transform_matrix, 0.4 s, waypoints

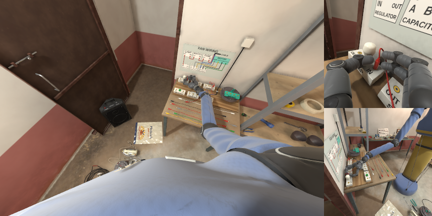R 1066 -382 853, 95 26 -17, 30 -93 23, 17, tips 0 -21 159, 15 18 160, -15 18 160. Base. Camera 127 -12 1735, 53 -4 -85, -8 -100 0
matrix: 0.095 0.296 0.950 1.066 0.266 -0.928 0.262 -0.382 0.959 0.228 -0.167 0.853; gripper: 0.017; thumb: 0.000 -0.021 0.159; index: 0.015 0.018 0.160; middle: -0.015 0.018 0.160
base: 0.000 0.000 0.000

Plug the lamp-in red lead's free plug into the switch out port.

matrix: 0.096 0.296 0.951 1.063 0.265 -0.928 0.262 -0.384 0.959 0.227 -0.167 0.854; gripper: 0.021; thumb: 0.000 -0.022 0.159; index: 0.015 0.022 0.160; middle: -0.015 0.021 0.160
